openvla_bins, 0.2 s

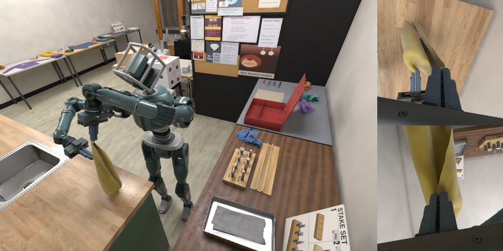R -514 165 955, 87 48 -12, 40 -52 76, 2. L -423 54 807, -17 92 35, -47 24 -85, 2. Base. Camera 1005, -7 -79 -61

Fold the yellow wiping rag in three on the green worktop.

136 133 126 133 139 126 0 128 126 128 124 128 123 2 128 128 128
